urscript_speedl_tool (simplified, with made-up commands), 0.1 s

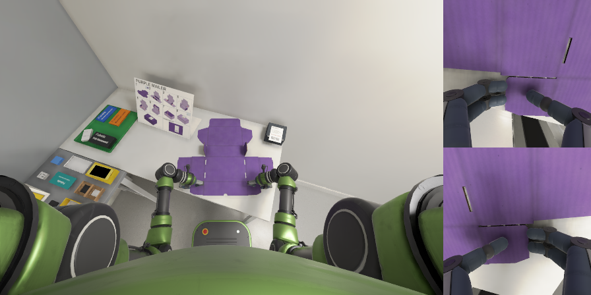R 207 904 266, -11 99 0, 99 11 0, 27, tips 0 -22 129, 12 22 131, -12 22 130. L -163 905 266, 10 99 0, 99 -10 -1, 27, tips 0 22 129, 12 -22 131, -12 -22 130. Base. Head 0 60. Camera 906, 0 87 50, 100 0 0

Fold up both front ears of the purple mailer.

right: speedl(in_tool([0.006, -0.007, -0.026, 0.46, 0.22, -0.04]), a=5)
right: rq_move(201)
right: set_thumb([0.000, 0.000, 0.000])
right: set_index([0.000, 0.000, 0.000])
right: set_middle([0.000, 0.000, 0.000])
left: speedl(in_tool([0.001, 0.004, -0.026, -0.40, 0.22, 0.03]), a=5)
left: rq_move(200)
left: set_thumb([0.000, 0.000, 0.000])
left: set_index([0.000, 0.000, 0.000])
left: set_middle([0.000, 0.000, 0.000])
set_base([0.000, 0.000, 0.00])
set_head([0.00, 0.00])
